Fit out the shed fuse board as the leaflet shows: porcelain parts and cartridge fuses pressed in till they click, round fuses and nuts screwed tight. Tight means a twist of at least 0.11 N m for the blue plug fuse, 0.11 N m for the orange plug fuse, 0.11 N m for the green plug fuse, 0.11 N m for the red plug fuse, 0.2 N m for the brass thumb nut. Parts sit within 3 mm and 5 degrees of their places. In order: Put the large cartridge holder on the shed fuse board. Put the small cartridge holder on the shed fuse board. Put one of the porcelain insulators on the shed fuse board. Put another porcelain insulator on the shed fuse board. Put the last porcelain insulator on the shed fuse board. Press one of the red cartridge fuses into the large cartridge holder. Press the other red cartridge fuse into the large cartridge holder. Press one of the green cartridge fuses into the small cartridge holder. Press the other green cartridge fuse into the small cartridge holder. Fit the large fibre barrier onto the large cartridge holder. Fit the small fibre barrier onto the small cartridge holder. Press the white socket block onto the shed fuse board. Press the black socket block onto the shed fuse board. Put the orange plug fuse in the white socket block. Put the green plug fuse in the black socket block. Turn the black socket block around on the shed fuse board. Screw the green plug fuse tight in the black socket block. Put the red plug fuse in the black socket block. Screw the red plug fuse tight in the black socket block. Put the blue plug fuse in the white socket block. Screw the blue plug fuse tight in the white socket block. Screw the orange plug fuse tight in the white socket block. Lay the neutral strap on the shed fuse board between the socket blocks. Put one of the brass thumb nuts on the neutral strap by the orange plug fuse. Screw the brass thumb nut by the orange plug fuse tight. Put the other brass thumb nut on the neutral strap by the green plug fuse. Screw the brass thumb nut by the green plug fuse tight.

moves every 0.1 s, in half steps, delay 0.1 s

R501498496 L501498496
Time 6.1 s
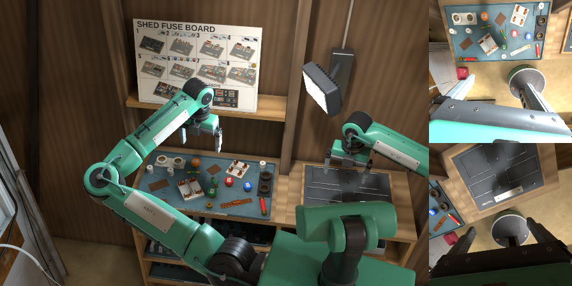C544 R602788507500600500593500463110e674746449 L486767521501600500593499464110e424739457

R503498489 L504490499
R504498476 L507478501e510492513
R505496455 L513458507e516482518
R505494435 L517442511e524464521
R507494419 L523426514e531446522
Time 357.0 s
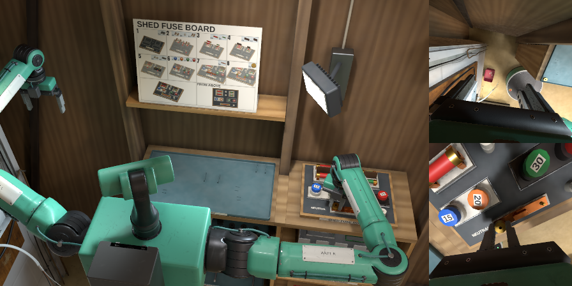C544 R604836515499600501583501444022e614785421 L350764566501600500599499486110e309745491

R501500499501618501500
R501500499501618501500
R501500499501618501500
R501500499501618501500
R501500499501618501500
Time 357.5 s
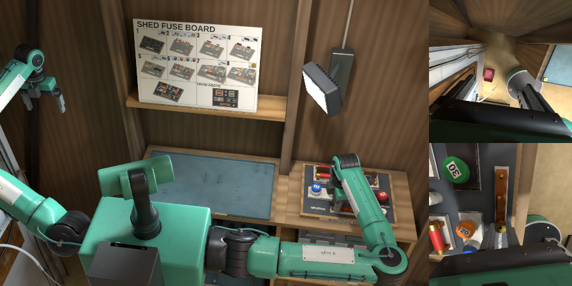C544 R604836515500600501493501400022e614785421 L350764566501600500599499486110e309745491

R501500499501620501500
R503500497501618501500
R501500496501618501500
R501500496500618500500
R501500496500618500500
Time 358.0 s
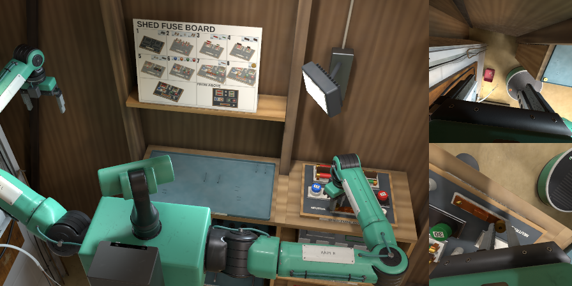C544 R604836515499600502409500458022e614784421 L350764566501600500599499486110e309745491

R501500496500618500500
R501500496500618500500
R501500496500618500500
R500500497501618501500
R500500497501618501500
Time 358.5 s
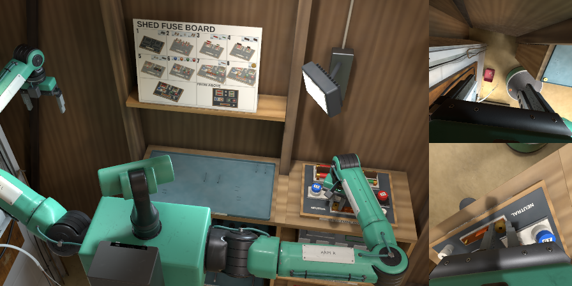C544 R604836515500600502419499558022e614784421 L350764566501600500599499486110e309745491

R499500496501618501500
R499500496500618503500
R499500496500618503500
R499500496501618501500
R499500496501616501500
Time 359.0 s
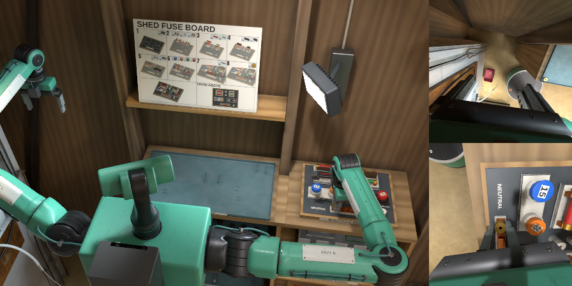C544 R604836515500600501512499599022e614784421 L350764566501600500599499486110e309745491

R500500497501618501500
R499500499501618501500
R499500499501610501500
R499500499501570501500
R500500497501528501500
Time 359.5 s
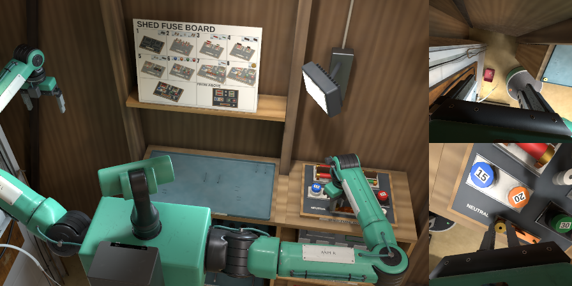C544 R604837515500600501590499544022e614784421 L350764566501600500599499486110e309745491

hold
hold
R500500497500500500510
R499500499500500500509
hold
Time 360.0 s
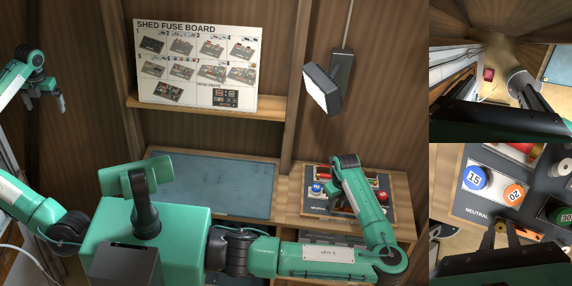C544 R604837515500600501592500538032e614784421 L350764566501600500599499486110e309745491

hold
R499498499500492500500
R500498497500452500500
R500498497500410500500
R500498497501388499500
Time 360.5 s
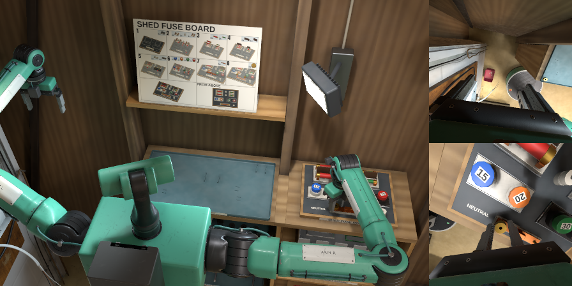C544 R604837515499600501581500558031e614784421 L350764566501600500599499486110e309745491

R499498499501384499500
R499498499499384499500
R499498499499382499500
R500498500500384497500
R500498497501384499500
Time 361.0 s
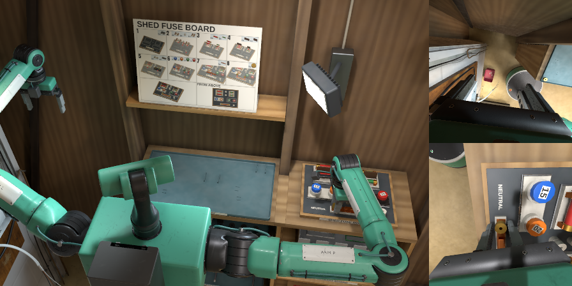C544 R604837515500600501489499599031e614784421 L350764566501600500599499486110e309745491

R500498497500384500500
R500498497500382500500
R499498499499382499500
R499498499500384497500
R499498499501384499500
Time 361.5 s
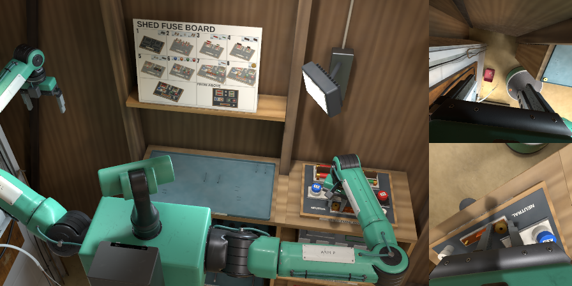C544 R604837515500600501408499540031e614783421 L350764566501600500599499486110e309745491

R499498499500384500500
R499498499500384500500
R501500499500384500500
R501498499499382499500
R500498497499382499500
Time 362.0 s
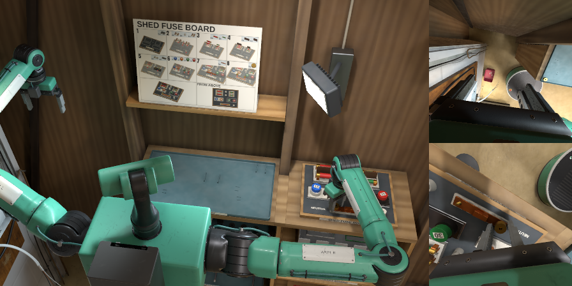C544 R604837515499600502420500440031e614783421 L350764566501600500599499486110e309745491

R499498499501384499500
R499498499501384499500
R499498499500384500500
R499498499499382499500
R500498497499384499500
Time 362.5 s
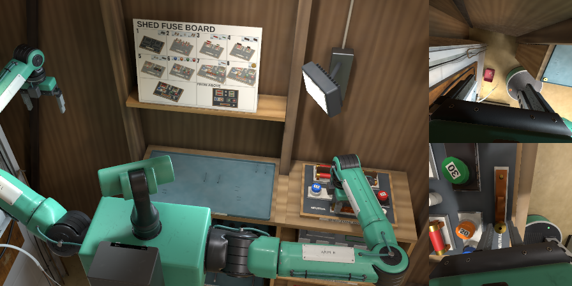C544 R604837515499600502513502401031e614783421 L350764566501600500599499486110e309745491

R500498497499384499500
R500498497500384500500
R499500499500390500500
R499500499500430500500
R499498499500472500500
